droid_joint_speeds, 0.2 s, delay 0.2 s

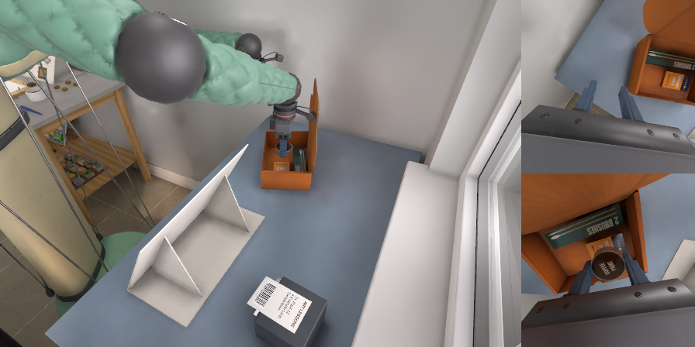R joints 72 20 -108 80 75 -64 77, 782 -1 117, -1 0 -100, -20 -98 0, 54. L joints 24 39 -41 103 34 -77 32, 755 261 162, 34 -5 -94, -14 -99 0, 41. Torso joints 925. Base. Camera 695 -821 700, 1 77 -64, 100 -4 -4

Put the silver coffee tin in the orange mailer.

[-0.03, -0.34, 0.02, -0.25, 0.02, -0.06, -0.06, 0.60, 0.00, 0.00, 0.00, 0.01, 0.00, -0.01, 0.01, 0.63, -0.001, 0.000, 0.000, 0.00]
